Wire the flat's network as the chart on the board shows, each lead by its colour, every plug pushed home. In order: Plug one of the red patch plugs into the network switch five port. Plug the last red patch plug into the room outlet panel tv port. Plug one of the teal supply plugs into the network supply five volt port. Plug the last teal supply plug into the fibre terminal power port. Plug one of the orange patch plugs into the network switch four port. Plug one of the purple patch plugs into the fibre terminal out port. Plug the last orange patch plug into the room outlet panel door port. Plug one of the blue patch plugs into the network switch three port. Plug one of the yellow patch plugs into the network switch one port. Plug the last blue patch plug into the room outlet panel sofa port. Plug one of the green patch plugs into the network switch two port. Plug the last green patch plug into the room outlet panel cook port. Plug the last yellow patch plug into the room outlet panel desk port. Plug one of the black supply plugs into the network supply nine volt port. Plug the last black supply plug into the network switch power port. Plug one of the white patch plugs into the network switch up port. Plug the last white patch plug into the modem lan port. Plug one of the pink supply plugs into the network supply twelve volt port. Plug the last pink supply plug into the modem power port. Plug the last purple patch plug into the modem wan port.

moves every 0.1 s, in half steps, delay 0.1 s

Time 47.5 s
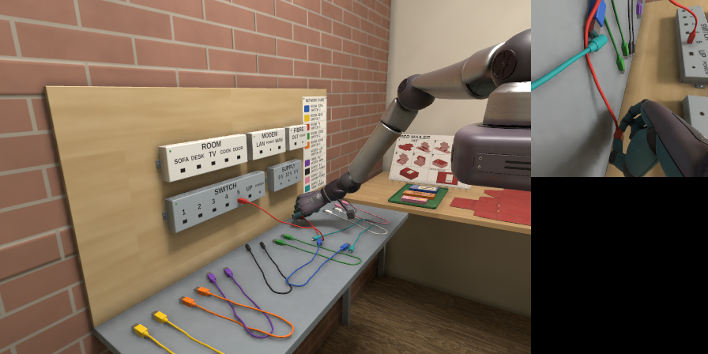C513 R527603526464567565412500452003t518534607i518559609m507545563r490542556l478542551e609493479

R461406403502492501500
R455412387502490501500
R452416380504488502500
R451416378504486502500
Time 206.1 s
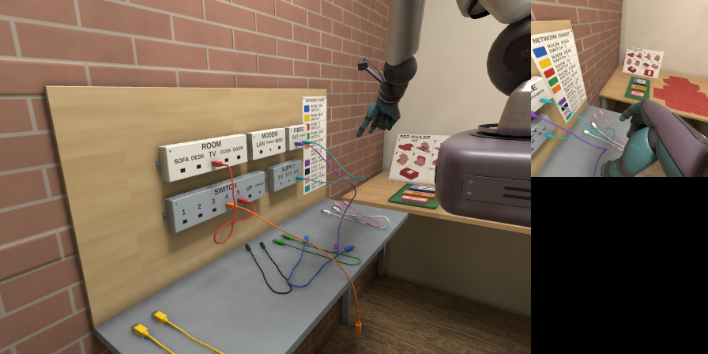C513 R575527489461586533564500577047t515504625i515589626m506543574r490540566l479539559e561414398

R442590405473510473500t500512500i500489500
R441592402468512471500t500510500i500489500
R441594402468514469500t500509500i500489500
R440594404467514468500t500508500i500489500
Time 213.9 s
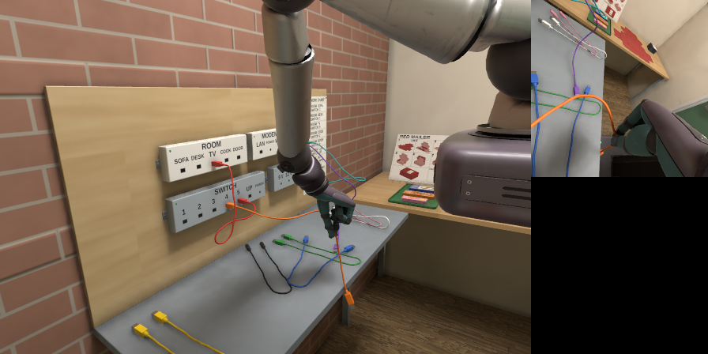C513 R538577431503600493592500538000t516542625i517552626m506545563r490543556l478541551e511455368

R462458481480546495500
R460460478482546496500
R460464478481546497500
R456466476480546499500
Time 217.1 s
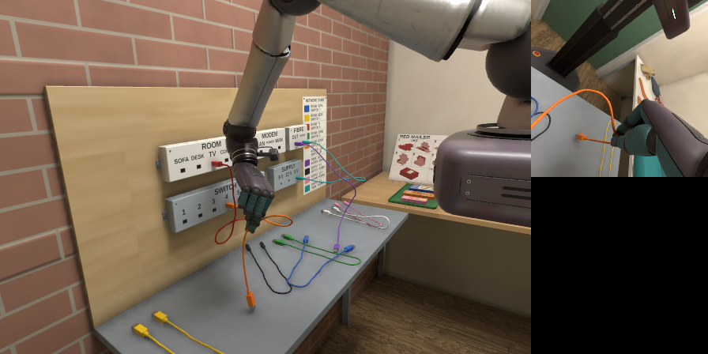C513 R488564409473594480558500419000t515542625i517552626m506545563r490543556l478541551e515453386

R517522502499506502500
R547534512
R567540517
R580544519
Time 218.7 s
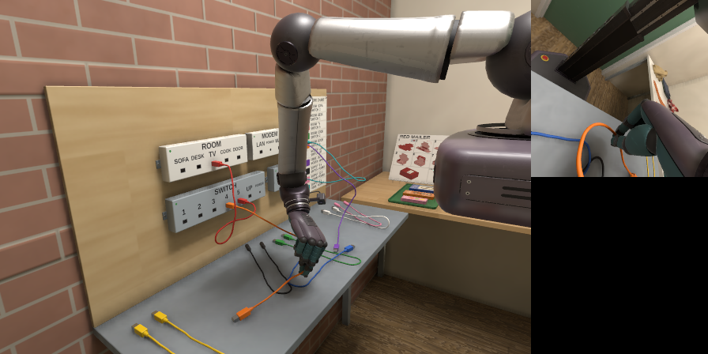C513 R521600418472594480556500417000t515542625i517552626m506545563r490543556l478541551e517475403

R518546504
R513528502
R508514502
R504506500
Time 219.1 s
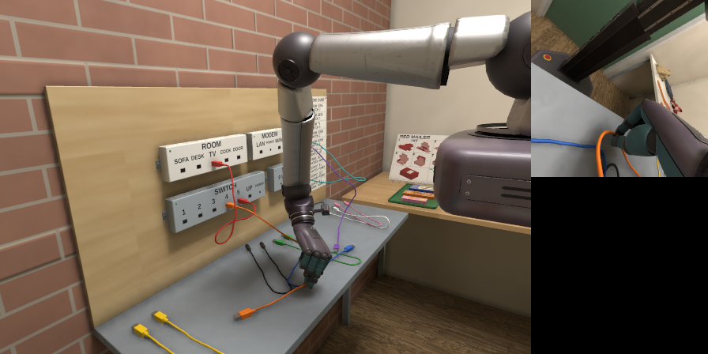C513 R523606418472594481556500417000t515542625i517552626m506545563r490543556l478541551e517480406

hold
hold
hold
hold
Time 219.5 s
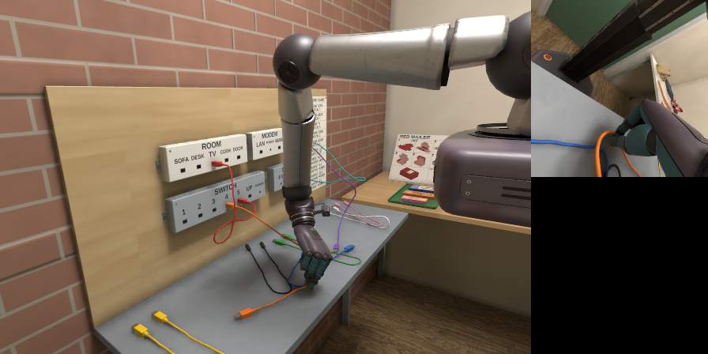C513 R523606418472594481556500417000t515542625i517552626m506545563r490543556l478541551e517481406

hold
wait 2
Rt502524490i504477489
Rt501506497i501494497m500499504r500499502l500500502
Rt500480500i499520501m500498508r500498507l500499503
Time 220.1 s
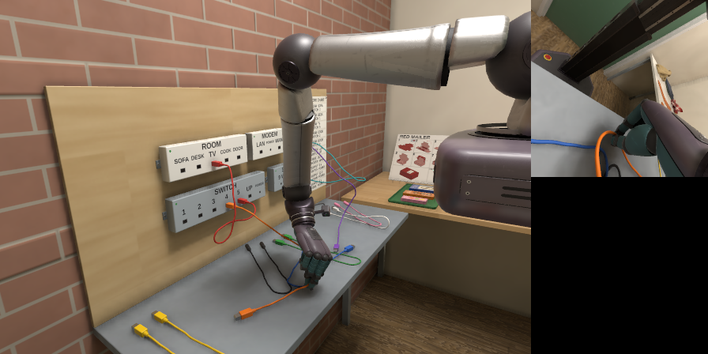C513 R523606418472594481556500417000t515543625i517552626m506545564r490543556l478541551e517481406

Rt500467499i498530500m500500507r500498506l501498507
Rt500467499i498532499m500501505l501499504
Rt499482499i499517499m500501503r500500502
Ri500505499m500499503r500500502l500500502
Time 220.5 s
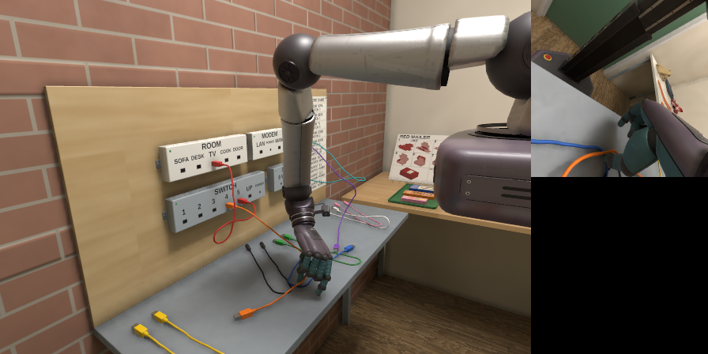C513 R523606418472594481556500417039t515510624i515584625m506544572r490541563l479540557e517481406

Rt500499500r500500502
Rr500500502
Rl500500501
Rr500499501
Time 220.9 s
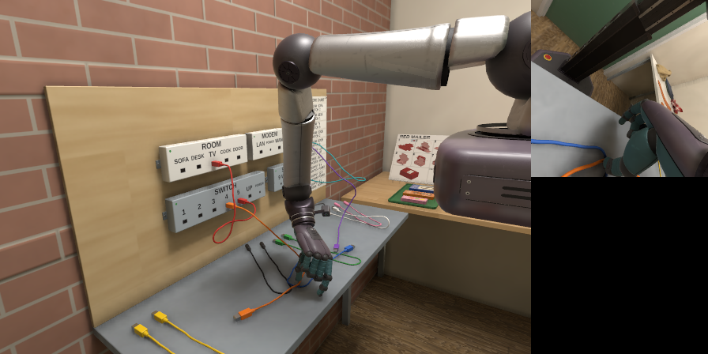C513 R523606418472594481556500417040t515509624i515584625m506543574r490541565l478540559e517481406

Rr500499501
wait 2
R502494501
R502480501e495490488
R501462498e495472487
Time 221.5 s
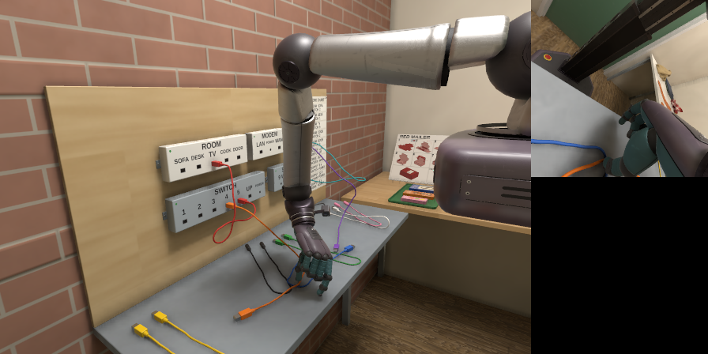C513 R523605419472594481556500417040t515509624i515584625m506543574r490540566l478540559e517480405

R499442497e494454479
R495428493e497440479
R486422488
R478422482
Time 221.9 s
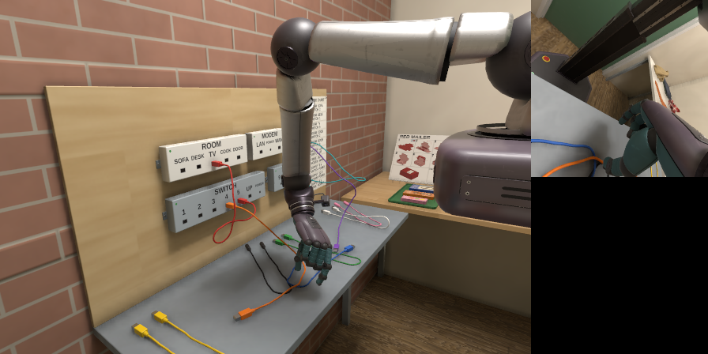C513 R522596418472594481556500417040t515509624i515584625m506543574r490540566l478540559e516472402

R473428478
R471436477
R475448479
R479460483
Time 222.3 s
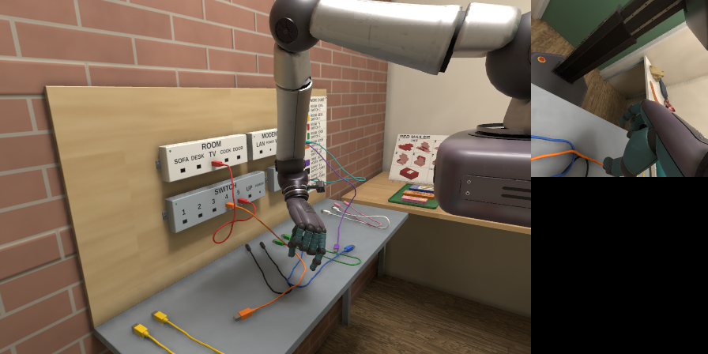C513 R517585414472594481556500417040t515509624i515584625m506543574r490540566l478540559e516463397

R488474488
hold
hold
hold
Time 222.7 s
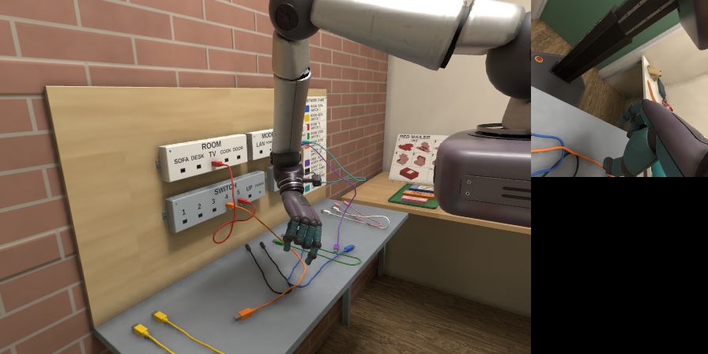C513 R515582413472594481556500417040t515509624i515584625m506543574r490540566l478540559e516460395

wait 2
Rt500497501i500505501
Rt500489501i500513501
Rt500483499i500517499
Rt500484498i500514498
Rt500490498i500508498
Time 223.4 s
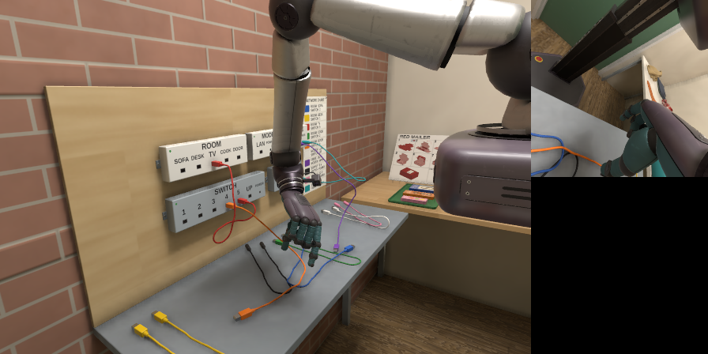C513 R515582413472594481556500417062t515495625i515600625m506543574r490540566l478540559e516460395

hold
hold
hold
R502480501504490502500t500509501i500486501
R502462501509480504500t500511501i500483499
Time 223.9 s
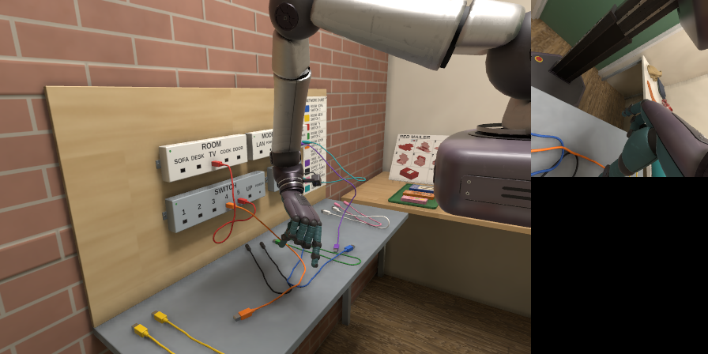C513 R515582413472594481557500418067t515491624i515601625m506543574r490540566l478540559e516460395

R503452499513468509500t500513500i500486495
R504454497517462511500t500511496i501486483
R503460499518458513500t500511489i501489485
R501466498518456513500t500512484i501490490
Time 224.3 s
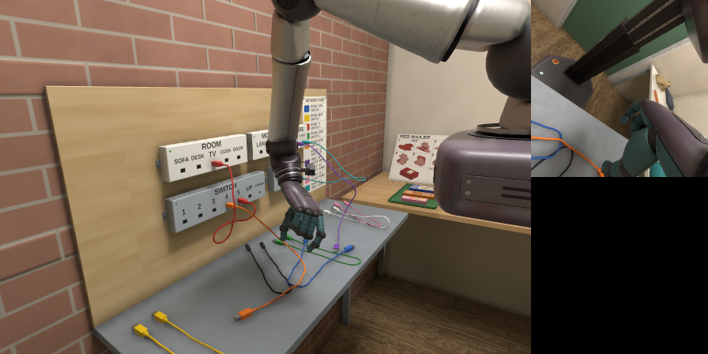C513 R515575413470594483571510430038t516508620i516578610m506543574r490540566l478540559e517452388

R497470496518454513500t500510487i501491498
R495474496519454511500t501512492i501495499
R492478494521454512500t500506499i500499500
R487482491521454512500t500507498i501492497m500500499r500500499l501500499
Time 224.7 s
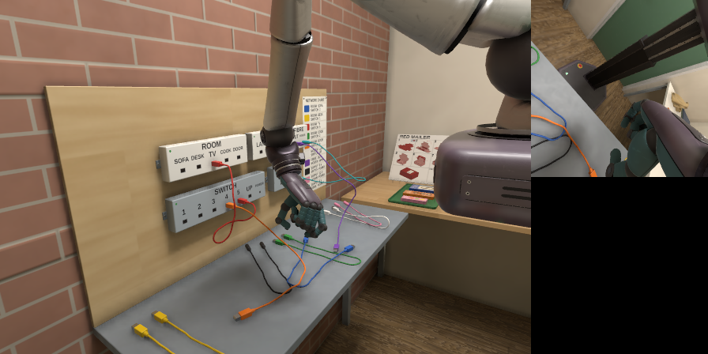C513 R514571412468593485584521451021t516521607i517571607m506543574r490540566l478540559e518445380

R484490488520454514500t500500499i500498500m500500501r500501500l501499500e502476441
R482494487520454514500t501501499m500500501r500500501
R480500486518454513500t501501499i500499500r500500501
R480504486519454511500t501511497i502489496m500500497r500500498l500501498
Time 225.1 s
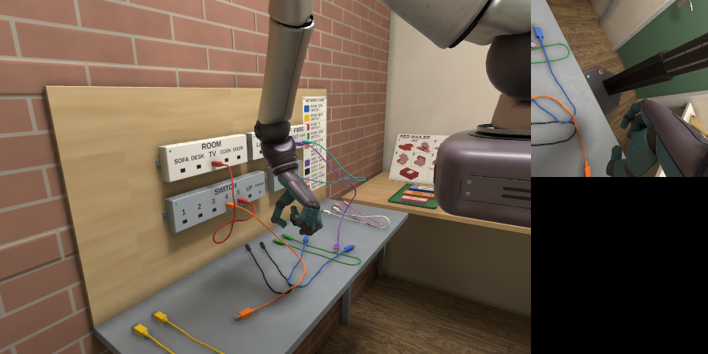C513 R511570411464592486592532475017t517524606i517568607m506543574r490540566l479539559e518442371

R482508487519454511500t500503499i500497499m500500499r500500499l500501500
R482510487520456514500t500498502i499505502m500500501r500500501l500500501
R482510487520456514500t500495502r500500501
R481510489520454514500
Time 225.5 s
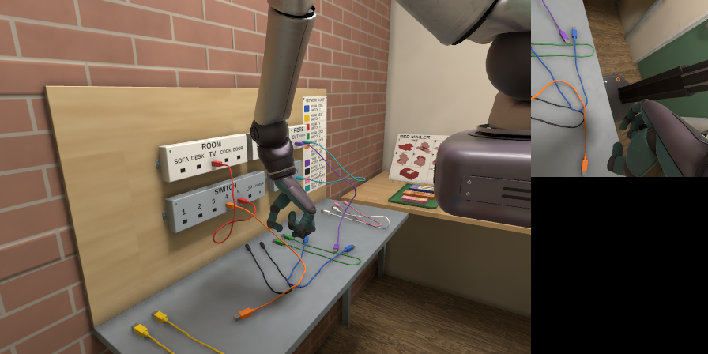C513 R508571409461591487592539502015t517526606i517568608m506543574r490540566l479539559e519440365

R482510487520454514500
R482512487520454514500
R484512488521454512500
R483512489521454512500
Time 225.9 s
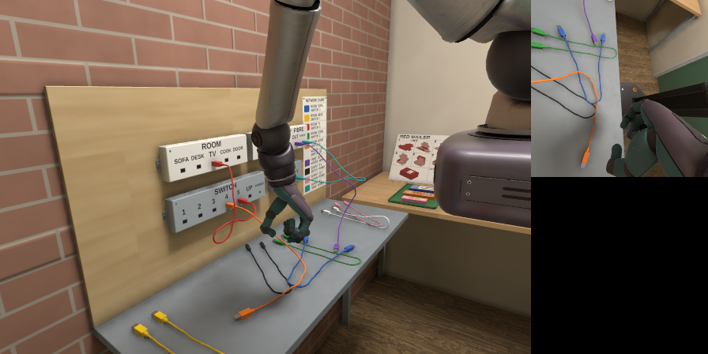C513 R504573407458590486585544528016t517525606i517569608m506543575r490540566l479539560e519439360

R483512489521456512500
R484514488518456513500
R486514488518456513500
R485516490518454513500
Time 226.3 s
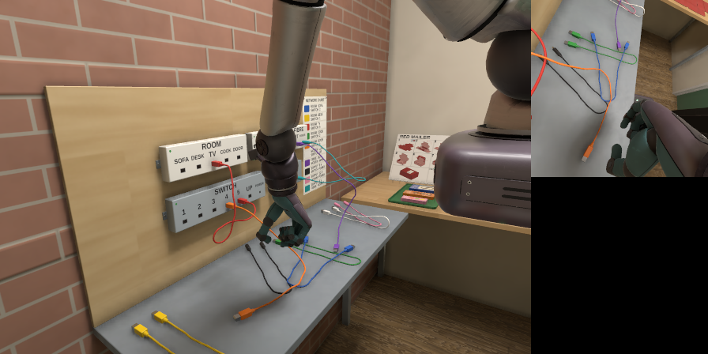C513 R501575405456588485572545552016t517525606i517569608m506543575r490540566l479539560e519439358

R485516490520454514500
R485516490520454514500
R487516491520454514500
R487518491520456514500
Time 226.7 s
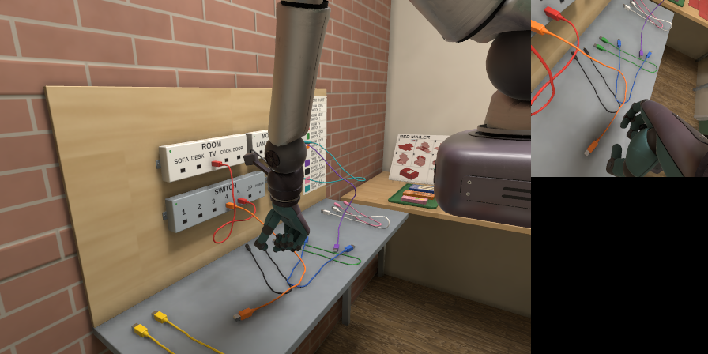C513 R498578403454587483554543573016t517525606i517569608m506543575r490540566l479539560e519440360

R487518491520456514500
R487520491520456514500
R487520491518454513500
R488520492518454513500
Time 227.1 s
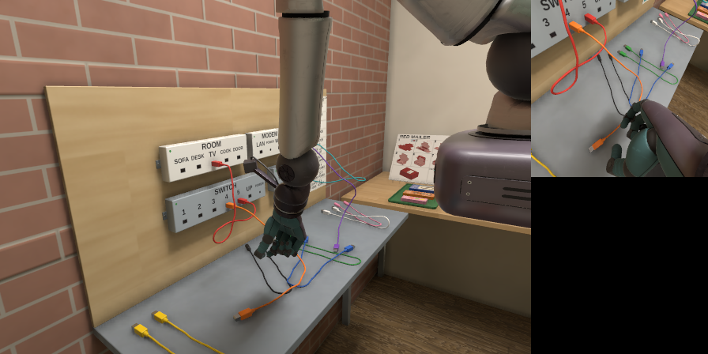C513 R496581402452586480531537587016t517525606i517569608m506543575r490540566l479539560e517443363

R488520492518454513500
R490522493520454514500
R490522493520454514500
R492524494520454514500e475554506
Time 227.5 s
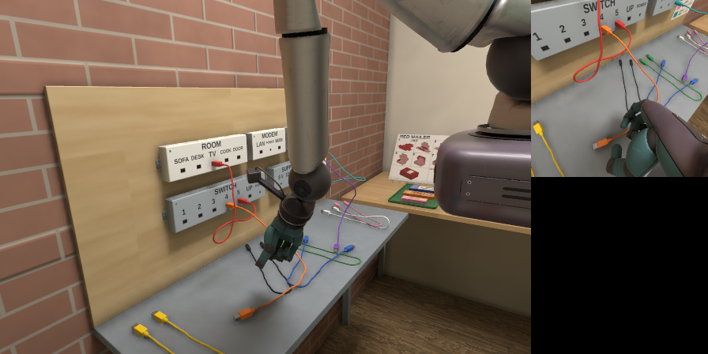C513 R494584401452585478509530595016t517525606i517569608m506543575r490540566l479539560e515447366

R493524492518456513500e477558502
R494524495518456513500e477562502
R494524495518456513500e478564500
R495524497520454514500
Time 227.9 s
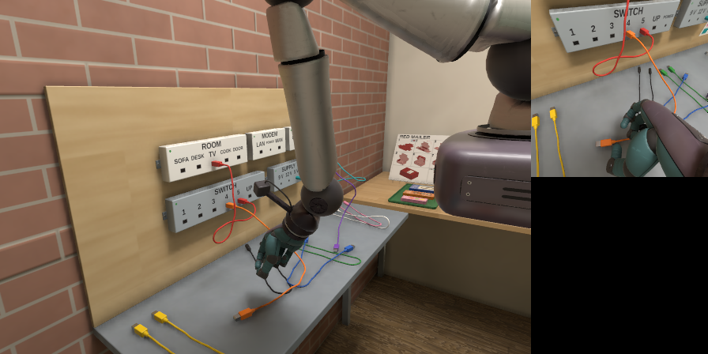C513 R492589400452584474481519596016t517525606i517569608m506543575r490540566l479539560e510458367

R496526498520454514500
R497528496518456513500
R501520498513468511500
hold
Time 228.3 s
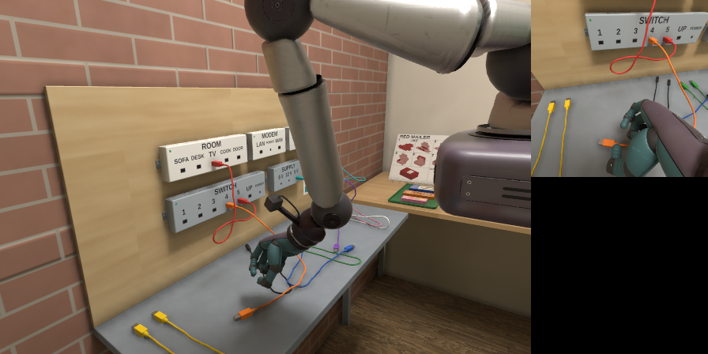C513 R491593399453583471458508590016t517525606i517569608m506543575r490540566l479539560e507468368

hold
hold
hold
hold
R500516500505488504500
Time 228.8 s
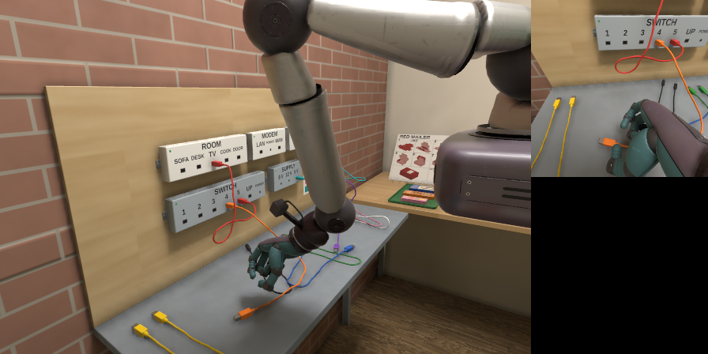C513 R491593399453583470455506589016t517525606i517569608m506543575r490540566l479539560e507470368

R498534499510478507500
R500548500510476507500
R503550499e492568498
R503536499
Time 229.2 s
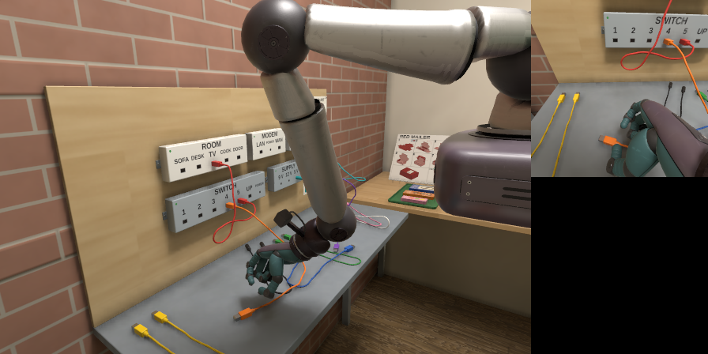C513 R491599399453583469446501584016t517525606i517569608m506543575r490540566l479539560e506479369

hold
hold
hold
hold
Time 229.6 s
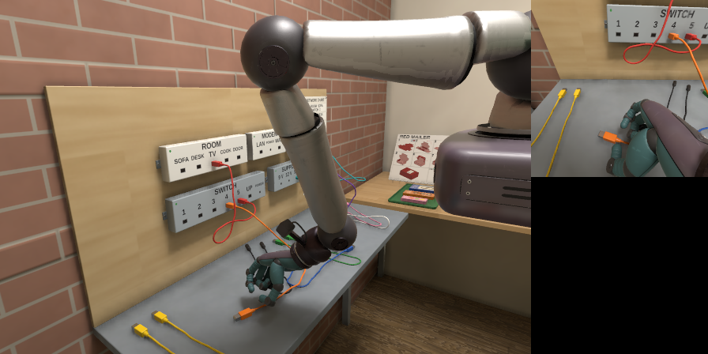C513 R491602399453583469445500583016t517525606i517569608m506543575r490540566l479539560e505482368

R490514497506504501500
R480528495513506504500
R472540493517508506500
R474544494517508506500
R481542497
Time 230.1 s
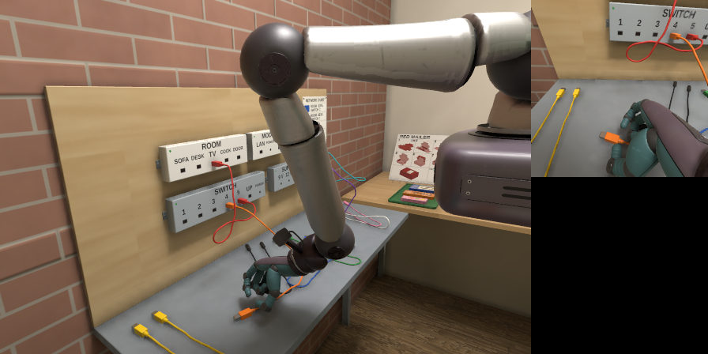C513 R487606398451584475447494585016t517525606i517569608m506543575r490540566l479539560e505488364

R489536499
R496524503
R499512502502502501500
R502504501
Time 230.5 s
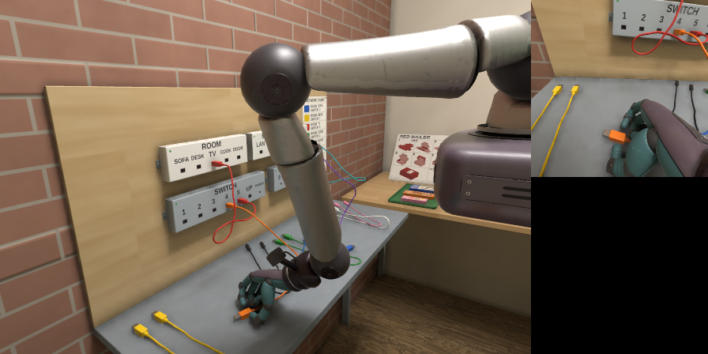C513 R485612398450584479449490585016t517525606i517569608m506543575r490540566l479539560e505492363

hold
hold
hold
Rt501505500i501495500
hold
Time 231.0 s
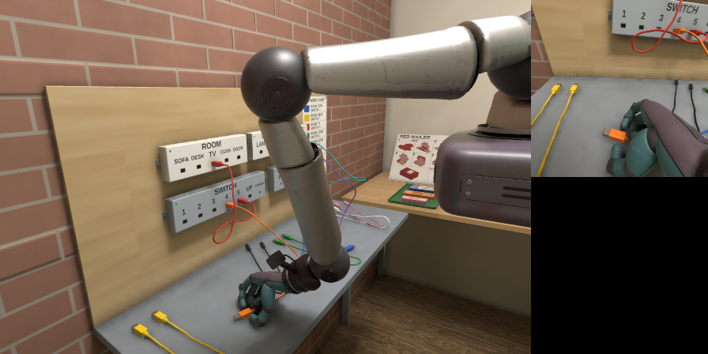C513 R485612398449584480450490586016t517525606i517569608m506543575r490540566l479539560e505493363

Rt500504500i500495500
Ri501495500
R502498501t500501500i501495500
Rt500502500i501495500
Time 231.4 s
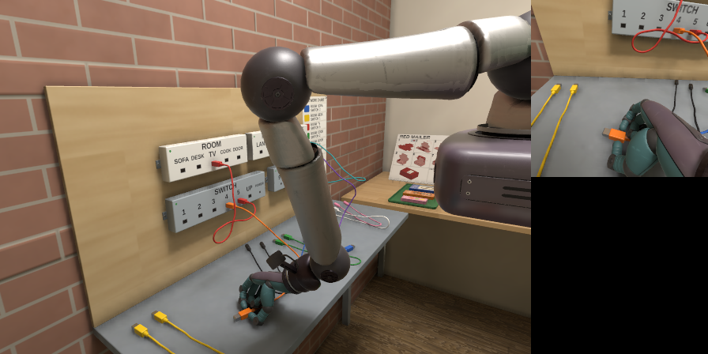C513 R485612398449584480450490586008t517530606i518562608m506543575r490540566l479539560e505493363

Rt500503500i500495500
Rt500504500i500495500
Rt501504498i501495497m500500499
Rt501514492i503486490m500500497r500500497l500500498
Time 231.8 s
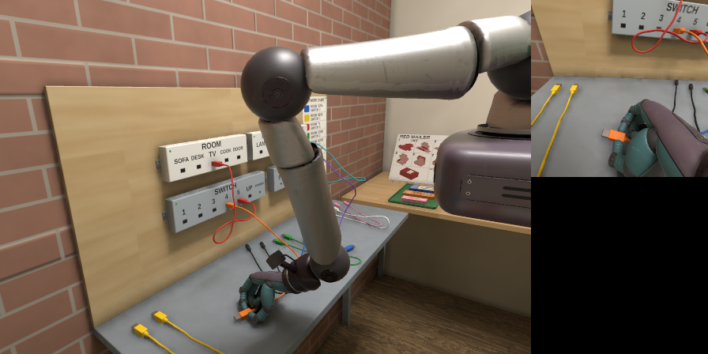C513 R485612398449584480450490586004t518532607i518558609m506543575r490540566l479539560e505493363

Rt503523485i505478482
Rt503525484i505476481m500500497r500500497l501500497
Rt503527483i505474480m500500497r500500497
Rt503527482i506474479m500500497r500500497l501501497
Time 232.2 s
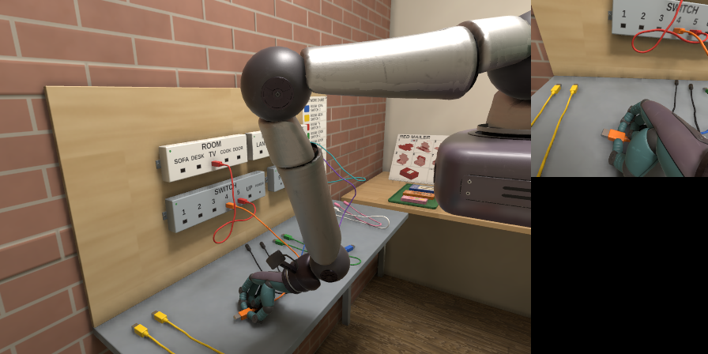C513 R485612398449584480450490586003t518533606i519558609m506543571r490540563l479539557e505493363

Rm500500497r500500497
Rm500500497r500500497l500500498
Rm500500497l500500498
Rm500500497r500501498l500500498
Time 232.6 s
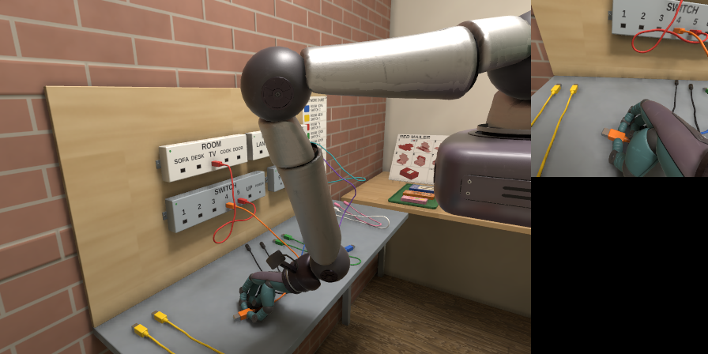C513 R485612398449584480450490586002t519534607i518559609m506543567r491540559l479540554e505493363

hold
Rm500501498r499501498l500501499
R502488501
R504468502e498472490
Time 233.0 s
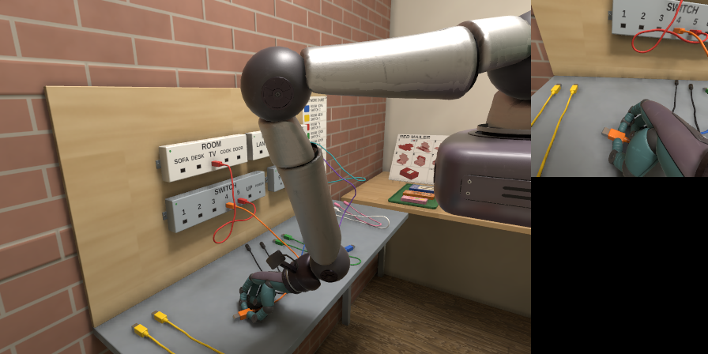C513 R485612398449584480450490586003t519534607i518559609m506544564r490541557l479540552e505492363

R507440504500504500500t502526481m500501499r500502499l500501499
R514410507497512501500
R524392514497524501500
R534386521495536502500e512382495
